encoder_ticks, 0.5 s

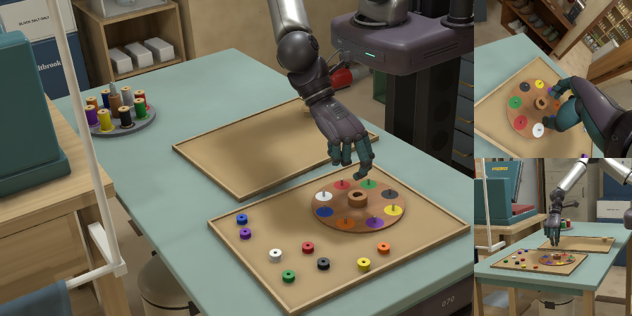R joints 5 58 53 95 -16 28 -59, 434 357 874, 0 -1 -100, -13 99 -1, 48, tips 15 15 124, 24 78 125, 6 78 125, -10 40 66, -22 39 60. Torso joints 676. Base. Camera 1058 1156 1501, -38 -77 -51, -87 49 -10
2100,2705,2647,3132,1868,2370,1376,48,15,15,124,24,78,125,6,78,125,-10,40,66,-22,39,60,676,0,0,2048

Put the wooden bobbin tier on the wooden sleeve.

2050,2753,2614,3115,1850,2325,1377,48,15,15,124,24,79,125,6,78,125,-10,40,65,-21,39,60,676,0,0,2048
